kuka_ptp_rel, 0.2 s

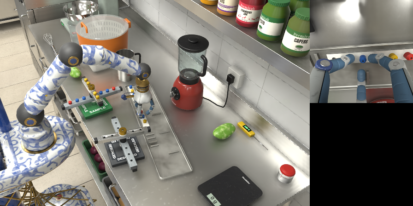R joints 14 33 4 90 -3 58 -52, 553 -91 50, -1 0 -100, 72 69 -1, 32, tips 0 -24 147, 21 12 147, -20 12 146. Torso joints 522. Base. Camera 27 -1113 1107, 38 65 -65, 87 -49 2

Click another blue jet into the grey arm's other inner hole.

PTP_REL {A1 -0.20, A2 0.50, A3 0.07, A4 -0.36, A5 -0.06, A6 -0.14, A7 0.11}
GRIP(31.5)
